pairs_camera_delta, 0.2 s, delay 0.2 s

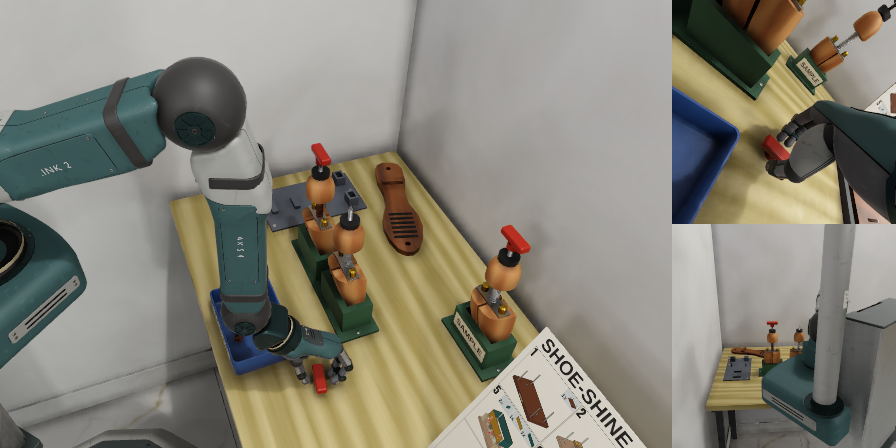R -30 270 1015, -1 79 61, 98 -12 17, 33, tips 15 24 124, 21 71 125, 4 72 125. Base. Camera 1687, 4 -72 -69

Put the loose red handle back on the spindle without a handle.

position x=-1 y=+2 z=+2 rotation rx=-0.2 ry=+0.1 rz=+0.0 grip=-3 thumb thumb_x=+0 thumb_y=+3 thumb_z=+0 index index_x=+0 index_y=-6 index_z=+0 middle middle_x=+0 middle_y=-5 middle_z=+0 | base forward=+0 left=+0 turn_left=+0.0
